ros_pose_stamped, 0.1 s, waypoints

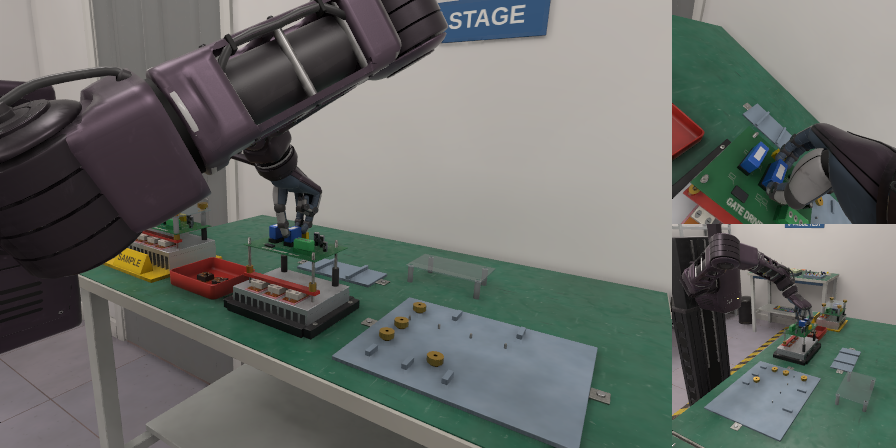R 484 -13 139, 0 -1 -100, 100 1 0, 24, tips 13 22 104, 19 58 105, 5 59 105, -9 36 47, -18 35 43. Base. Camera -59 -476 324, 80 55 -24, 57 -82 2
pose: {position: {x: 0.4843, y: -0.0135, z: 0.1385}, orientation: {x: 0.702, y: 0.712, z: -0.003, w: 0.001}}
gripper: {position: 0.0242}
thumb: {thumb_x: 0.0126, thumb_y: 0.0217, thumb_z: 0.1043}
index: {index_x: 0.0195, index_y: 0.0584, index_z: 0.1049}
middle: {middle_x: 0.0052, middle_y: 0.0586, middle_z: 0.1048}
ring: {ring_x: -0.0090, ring_y: 0.0361, ring_z: 0.0468}
little: {little_x: -0.0184, little_y: 0.0346, little_z: 0.0430}
base: {forward: 0.0000, left: 0.0000, turn_left: 0.000}

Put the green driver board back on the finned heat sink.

pose: {position: {x: 0.4828, y: -0.0123, z: 0.1381}, orientation: {x: 0.702, y: 0.712, z: -0.003, w: 0.001}}
gripper: {position: 0.0100}
thumb: {thumb_x: 0.0142, thumb_y: 0.0370, thumb_z: 0.0998}
index: {index_x: 0.0186, index_y: 0.0501, index_z: 0.1033}
middle: {middle_x: 0.0051, middle_y: 0.0527, middle_z: 0.1029}
ring: {ring_x: -0.0082, ring_y: 0.0354, ring_z: 0.0472}
little: {little_x: -0.0180, little_y: 0.0346, little_z: 0.0431}
base: {forward: 0.0004, left: 0.0007, turn_left: 0.000}
